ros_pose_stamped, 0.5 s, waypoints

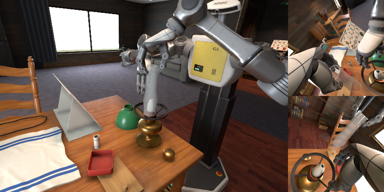R 560 -42 1048, 0 0 -100, 68 73 0, 54, tips 13 15 134, 25 86 136, 6 86 136, -11 86 131. L 635 84 1182, 0 0 -100, -71 70 0, 35, tips 14 -26 134, 26 -77 136, 7 -77 135, -11 -70 131. Base. Camera 1005 504 1317, -57 -72 -40, -79 61 5
right_pose: {position: {x: 0.5602, y: -0.0423, z: 1.0484}, orientation: {x: 0.365, y: 0.931, z: -0.002, w: 0.001}}
right_gripper: {position: 0.0544}
right_thumb: {thumb_x: 0.0128, thumb_y: 0.0155, thumb_z: 0.1341}
right_index: {index_x: 0.0249, index_y: 0.0860, index_z: 0.1355}
right_middle: {middle_x: 0.0062, middle_y: 0.0862, middle_z: 0.1356}
right_ring: {ring_x: -0.0111, ring_y: 0.0864, ring_z: 0.1314}
left_pose: {position: {x: 0.6346, y: 0.0839, z: 1.1821}, orientation: {x: 0.386, y: -0.923, z: -0.002, w: 0.001}}
left_gripper: {position: 0.0355}
left_thumb: {thumb_x: 0.0145, thumb_y: -0.0256, thumb_z: 0.1338}
left_index: {index_x: 0.0255, index_y: -0.0771, index_z: 0.1355}
left_middle: {middle_x: 0.0068, middle_y: -0.0774, middle_z: 0.1350}
left_ring: {ring_x: -0.0111, ring_y: -0.0703, ring_z: 0.1314}
base: {forward: 0.0000, left: 0.0000, turn_left: 0.000}

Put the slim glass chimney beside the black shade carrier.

right_pose: {position: {x: 0.5436, y: -0.0085, z: 1.0406}, orientation: {x: 0.353, y: 0.936, z: 0.001, w: -0.001}}
right_thumb: {thumb_x: 0.0130, thumb_y: 0.0153, thumb_z: 0.1341}
right_index: {index_x: 0.0249, index_y: 0.0862, index_z: 0.1355}
right_middle: {middle_x: 0.0062, middle_y: 0.0865, middle_z: 0.1355}
right_ring: {ring_x: -0.0112, ring_y: 0.0866, ring_z: 0.1314}
left_pose: {position: {x: 0.6591, y: 0.1091, z: 1.0760}, orientation: {x: 0.421, y: -0.907, z: -0.003, w: -0.003}}
left_gripper: {position: 0.0210}
left_thumb: {thumb_x: 0.0175, thumb_y: -0.0526, thumb_z: 0.1258}
left_index: {index_x: 0.0233, index_y: -0.0582, index_z: 0.1306}
left_middle: {middle_x: 0.0065, middle_y: -0.0677, middle_z: 0.1321}
left_ring: {ring_x: -0.0111, ring_y: -0.0702, ring_z: 0.1314}
base: {forward: 0.0001, left: 0.0000, turn_left: 0.000}
